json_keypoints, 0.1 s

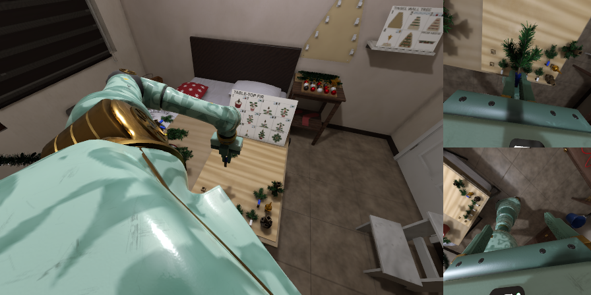R 338 -235 650, 0 0 -100, 0 -100 0, 110. L 303 391 287, 1 -2 -100, 61 -79 2, 10. Base. Head 56 49. Camera 60 65 819, 37 55 -75, 83 -56 0
{"right": {"points": [338.1, -235.3, 769.5, 337.6, -170.3, 649.6, 337.7, -300.3, 649.5]}, "left": {"points": [301.3, 393.5, 406.7, 312.1, 379.2, 287.1, 293.5, 403.2, 286.4]}, "base": [0.0, 0.0, 0.000], "head": [0.982, 0.847]}

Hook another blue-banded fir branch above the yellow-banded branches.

{"right": {"points": [338.1, -235.4, 769.6, 337.5, -170.4, 649.6, 337.7, -300.4, 649.6]}, "left": {"points": [279.4, 435.8, 444.7, 287.3, 427.1, 324.9, 272.9, 441.6, 324.6]}}
